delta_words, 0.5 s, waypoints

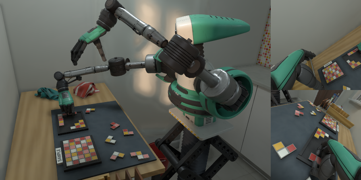R -339 626 1092, 11 99 6, 40 1 -92, 10, tips 17 29 107, 18 63 109, 7 45 63, -10 43 56, -22 42 51. L -175 241 854, 0 100 0, 92 0 38, 96, tips 15 12 123, 21 -106 124, 4 -106 125, -13 -107 122, -28 -104 102. Base. Camera 648, 1 39 92, 100 -2 0

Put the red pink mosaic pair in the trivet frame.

R left 4 near 1 cw 1 close 10t500509496i502489495m500500500r500500499l501499501 B500500500
